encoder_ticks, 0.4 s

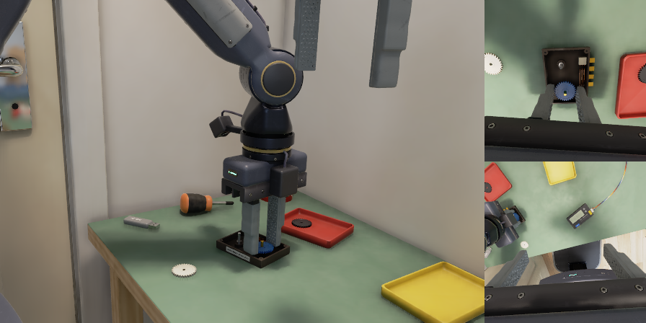R joints -47 40 -7 64 -11 90 43, 440 73 280, 0 0 -100, 0 -100 0, 110. L joints -1 34 -7 103 -23 44 119, 461 252 25, 0 0 -100, 96 29 0, 31. Torso joints 437. Camera 186 -296 319, 39 88 -29, 92 -39 3
1512,2507,1972,2772,1927,3069,2535,110,2040,2430,1965,3222,1785,2547,3397,31,437

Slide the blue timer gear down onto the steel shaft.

1512,2507,1972,2772,1928,3069,2535,110,2040,2407,1977,3216,1786,2578,3356,23,437
